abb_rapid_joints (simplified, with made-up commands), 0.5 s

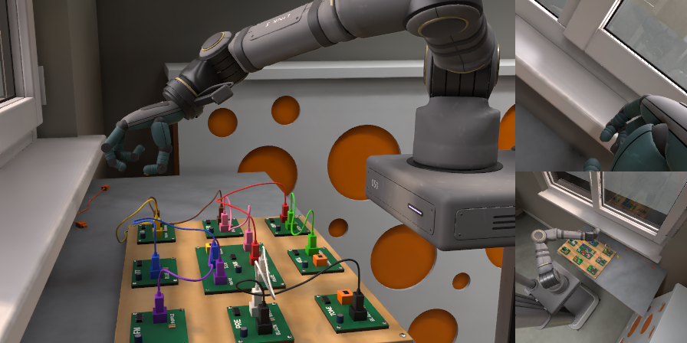R joints -62 68 -81 114 -54 -58 110, 571 57 955, 19 21 -96, 98 3 21, 13, tips 15 22 90, 14 57 91, 5 37 63. Torso joints 576. Base. Camera 536 854 1133, -17 -96 -22, -98 17 -1
MoveAbsJ [-61.9,68.1,-80.8,113.5,-54.3,-58.0,110.1], v10, fine, tool0;
g_MoveTo 12.7;
Set_thumb [14.7,21.7,90.2];
Set_index [14.5,57.4,91.2];
Set_middle [5.3,36.6,62.5];
Set_torso [575.7];
Set_base [0.0,0.0,0.0];

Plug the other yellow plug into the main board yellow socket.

MoveAbsJ [-54.1,67.8,-81.2,112.1,-57.1,-61.1,108.8], v80, fine, tool0;
g_MoveTo 13.2;
Set_thumb [14.6,21.4,89.9];
Set_index [14.3,56.8,91.4];
Set_middle [5.3,36.5,62.0];
